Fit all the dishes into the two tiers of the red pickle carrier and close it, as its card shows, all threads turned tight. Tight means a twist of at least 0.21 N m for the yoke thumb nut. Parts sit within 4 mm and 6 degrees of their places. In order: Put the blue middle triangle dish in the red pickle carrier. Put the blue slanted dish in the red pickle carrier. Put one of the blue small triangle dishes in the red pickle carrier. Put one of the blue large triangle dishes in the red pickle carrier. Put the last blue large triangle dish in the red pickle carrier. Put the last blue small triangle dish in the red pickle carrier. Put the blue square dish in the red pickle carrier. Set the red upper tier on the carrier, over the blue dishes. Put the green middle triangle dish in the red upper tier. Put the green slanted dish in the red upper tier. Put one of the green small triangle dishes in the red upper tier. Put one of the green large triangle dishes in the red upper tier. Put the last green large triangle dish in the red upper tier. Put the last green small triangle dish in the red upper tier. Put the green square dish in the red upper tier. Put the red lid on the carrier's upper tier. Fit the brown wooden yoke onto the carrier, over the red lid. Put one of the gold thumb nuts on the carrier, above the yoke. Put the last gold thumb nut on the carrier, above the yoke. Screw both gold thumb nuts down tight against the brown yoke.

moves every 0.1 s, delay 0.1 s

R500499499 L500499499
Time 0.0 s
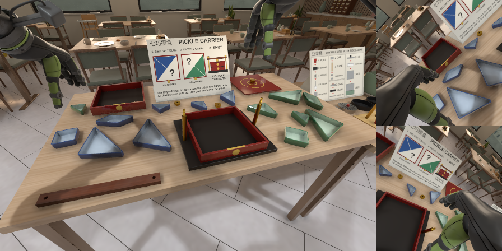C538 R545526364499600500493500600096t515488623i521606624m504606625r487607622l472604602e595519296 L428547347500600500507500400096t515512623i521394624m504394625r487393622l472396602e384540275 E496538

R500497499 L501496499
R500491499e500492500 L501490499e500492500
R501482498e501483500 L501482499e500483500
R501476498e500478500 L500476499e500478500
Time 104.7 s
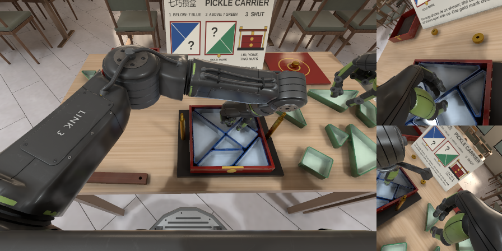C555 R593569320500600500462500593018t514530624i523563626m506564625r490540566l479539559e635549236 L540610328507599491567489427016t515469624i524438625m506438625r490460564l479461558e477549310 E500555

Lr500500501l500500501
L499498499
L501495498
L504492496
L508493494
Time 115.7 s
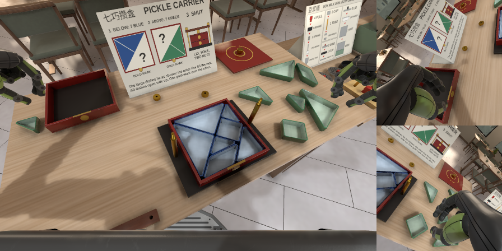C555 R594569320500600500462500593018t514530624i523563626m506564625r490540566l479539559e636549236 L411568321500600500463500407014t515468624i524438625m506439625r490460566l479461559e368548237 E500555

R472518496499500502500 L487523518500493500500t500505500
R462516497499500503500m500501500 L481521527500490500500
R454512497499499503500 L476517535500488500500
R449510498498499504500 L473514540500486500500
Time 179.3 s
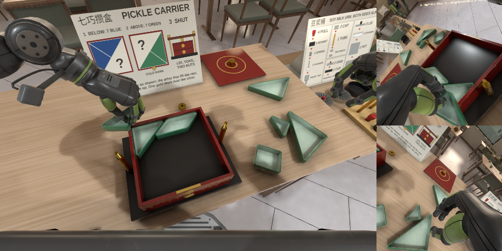C555 R594569320500600500463501593018t515530625i524563626m507563625r490540566l479539560e636551236 L467586315495600500400495501000t515461624i523447625m506447626r490458556l478458551e381544281 E500555

L549504488500520499500
L542505489500518499500
L535505491500516499500
L525507493500512499500e527503520
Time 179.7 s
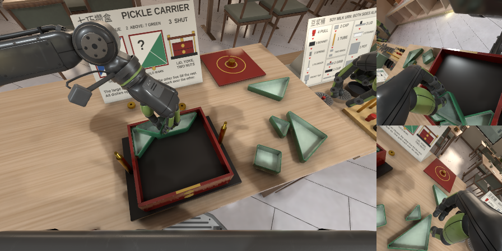C555 R594569320500600499463501593018t515530625i524563626m507563625r490540566l479539560e636551236 L488588310496600501405496531000t515461624i523447625m506447626r490458556l478458551e396544298 E500555

L516508495500509499500e517500512
L507505497e509502506
hold
hold
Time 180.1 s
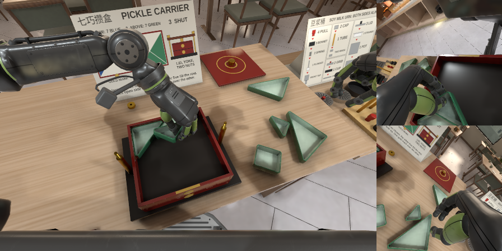C555 R594570320500600500463501593018t515530625i524563626m507563625r490540566l479539560e636551236 L496592308497600501410497544000t515461624i523447625m506447626r490458556l478458551e404546304 E500555

hold
hold
hold
L498499499
hold
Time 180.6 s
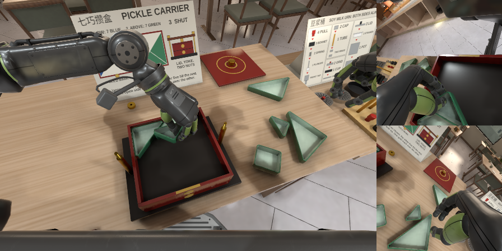C555 R594570320500600499463501593018t515530625i524563626m507563625r490540566l479539560e636551236 L496592308497600501410497544000t515461624i523447625m506447626r490458556l478458551e404546304 E500555

L498499499
hold
hold
L498505499501502501500
L498511499502504501500
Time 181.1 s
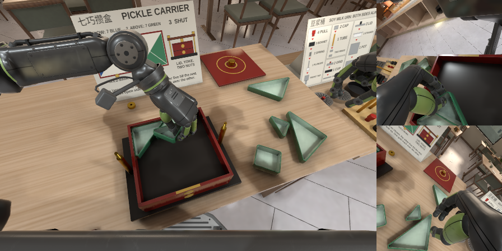C555 R594570320500600499463501593018t515530625i524563626m507563625r490540566l479539560e636551236 L496592308497600501410497544000t515461624i523447625m506447626r490458556l478458551e404546304 E500555

L499514499
L499515499
L499515500
L499513500
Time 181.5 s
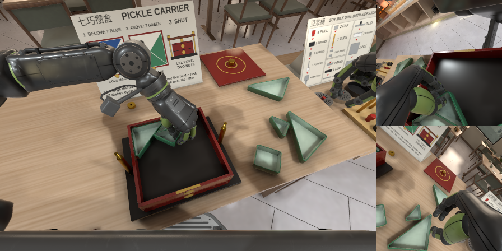C555 R594570320500600499463501593018t515530625i524563626m507563625r490540566l479539560e636551236 L495598308496600503412495547000t515461624i523447625m506447626r490458556l478458551e404549304 E500555

L499511500
L499509501t500485494i499507497r500499500
L499507501
L499505500
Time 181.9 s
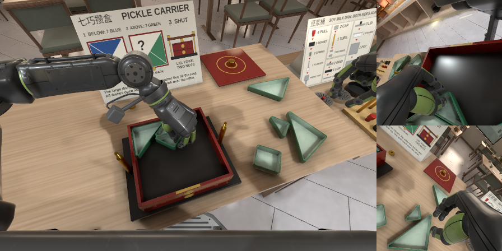C555 R594570320500600499463501593018t515530625i524563626m507563625r490540566l479539560e636551236 L495604309496600503412495547000t514461624i523447625m506447626r490458556l478458551e404552304 E500555

hold
hold
Lt500489496i499505498m500506497
Lt500496499i500502500m500502499
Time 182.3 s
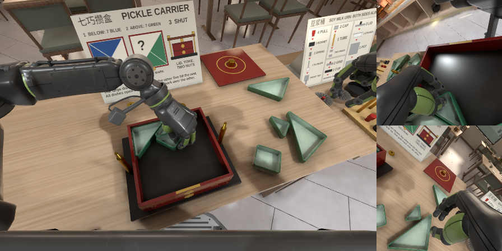C555 R594570320500600500463501593018t515530625i524563626m507563625r490540566l479539560e636551236 L495605309496600503412495547000t514461624i524447625m506447626r490457556l478458551e404553304 E500555

Lt500501500i500499500m500499500
Lt500503500i500497500m500497500
Lt500504500i500495500m500495500
Lt500509500i500490500m500490500r500500503l501502502
